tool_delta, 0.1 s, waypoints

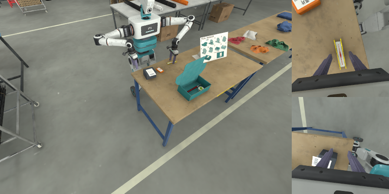R -117 795 1069, 12 99 7, -52 0 86, 62. L 324 916 1324, 0 100 1, -36 0 93, 70. Base. Camera 1721, -1 78 63, 100 1 0

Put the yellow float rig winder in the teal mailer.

R500500500500500498500 L500500511500500500500 B500500500
